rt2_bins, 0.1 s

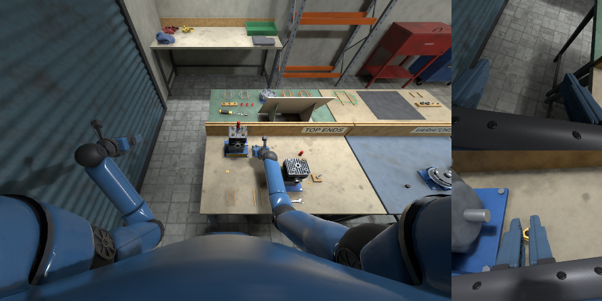R 678 -194 33, 75 17 -64, 21 -98 -1, 12. L 520 438 323, 78 12 -62, 16 -99 0, 94. Base. Head 0 56. Camera 102 0 851, 56 0 -83, 0 -100 0

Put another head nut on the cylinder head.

0 127 125 143 128 128 129 233 128 128 128 128 128 128 0 128 128 128 128 128
